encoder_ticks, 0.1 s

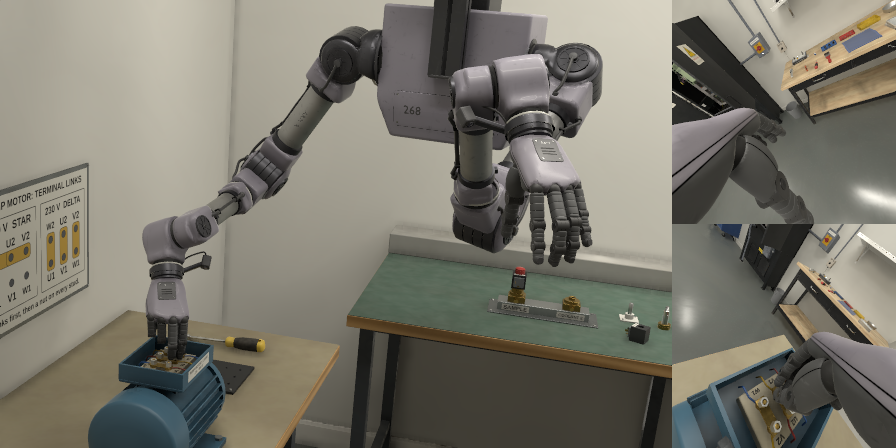R joints -14 35 98 59 -54 -44, 378 -396 216, -1 0 -100, 78 63 -1, 0, tips 15 40 124, 21 56 125, 5 55 125, -12 41 57, -27 39 53. L joints 42 -13 102 -36 -110 20, 564 263 599, 0 0 -100, -80 -61 0, 96, tips 15 12 123, 26 -105 124, 5 -106 125, -16 -106 122, -40 -102 103. Torso joints 719. Base. Camera 1638 436 883, -89 -37 -26, -40 91 7
1894,2449,3159,2723,1432,1548,0,15,40,124,21,56,125,5,55,125,-12,41,57,-27,39,53,2523,1903,3208,1636,799,2278,96,15,12,123,26,-105,124,5,-106,125,-16,-106,122,-40,-102,103,719,0,0,2048

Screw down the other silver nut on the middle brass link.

1838,2383,3211,2462,1526,1891,0,17,58,117,20,46,121,5,47,121,-12,42,56,-27,40,51,2523,1903,3208,1635,800,2278,96,15,12,123,26,-105,124,5,-106,125,-16,-106,122,-40,-102,103,719,0,0,2048
